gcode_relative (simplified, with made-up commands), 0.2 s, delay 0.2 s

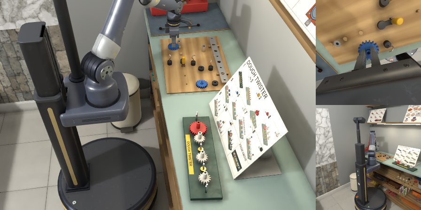R 441 321 92, 0 0 -100, -11 -99 0, 15. Base. Camera 192 -1176 1162, 7 70 -71, 99 -12 -2

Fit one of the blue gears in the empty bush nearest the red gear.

G91 G1 X1.4 Y-46.2 Z1.9 A0.2 B0.0 C-0.5 S10.0
